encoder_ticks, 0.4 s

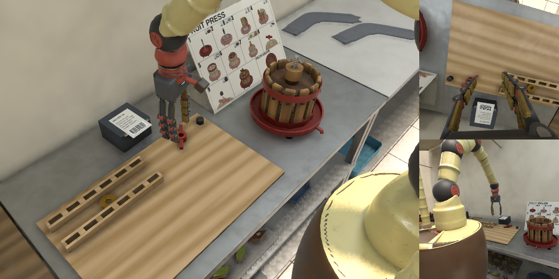R joints -13 21 34 86 -1 40 -10, 601 129 185, -1 -2 -100, -41 91 -1, 65. Torso joints 343. Base. Camera -13 509 884, 54 -43 -72, -61 -79 1
1900,2288,2431,3024,2034,2502,1933,65,343,0,0,2048

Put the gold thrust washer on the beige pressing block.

1782,2387,2416,2934,2048,2504,2156,65,343,0,0,2048
